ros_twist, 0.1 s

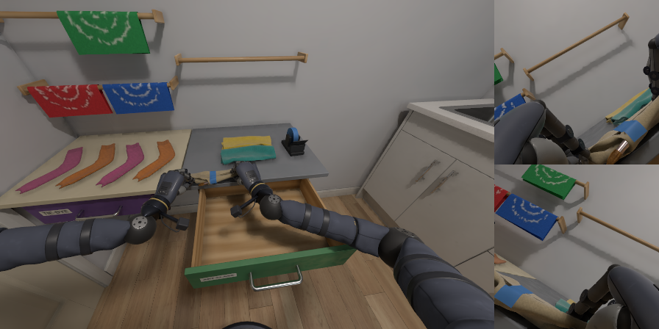R 610 51 831, 67 44 -59, 55 23 80, 3, tips 14 33 125, 21 50 126, 4 51 124, -13 47 121, -27 49 109. L 563 204 836, 76 -19 -62, -61 10 -78, 0, tips 14 -42 125, 21 -49 125, 4 -53 126, -12 -48 121, -28 -49 109. Base. Head 0 39. Camera 136 0 1257, 78 0 -63, 0 -100 0

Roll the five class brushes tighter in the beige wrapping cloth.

right_twist: {linear: {x: 0.000, y: 0.000, z: 0.000}, angular: {x: 0.00, y: 0.00, z: 0.00}}
right_gripper: {position: 0.000}
right_thumb: {thumb_x: 0.000, thumb_y: 0.000, thumb_z: 0.000}
right_index: {index_x: 0.000, index_y: 0.000, index_z: 0.000}
right_middle: {middle_x: 0.000, middle_y: 0.000, middle_z: 0.000}
right_ring: {ring_x: 0.000, ring_y: 0.000, ring_z: 0.000}
right_little: {little_x: 0.000, little_y: 0.000, little_z: 0.000}
left_twist: {linear: {x: 0.048, y: 0.008, z: 0.005}, angular: {x: 0.02, y: 0.05, z: -0.01}}
left_gripper: {position: 0.000}
left_thumb: {thumb_x: 0.000, thumb_y: 0.000, thumb_z: 0.000}
left_index: {index_x: 0.000, index_y: 0.000, index_z: 0.000}
left_middle: {middle_x: 0.000, middle_y: 0.000, middle_z: 0.000}
left_ring: {ring_x: 0.000, ring_y: 0.000, ring_z: 0.000}
left_little: {little_x: 0.000, little_y: 0.000, little_z: 0.000}
cmd_vel: {linear: {x: 0.000, y: 0.000}, angular: {z: 0.00}}
head: {pan: 0.00, tilt: 0.00}
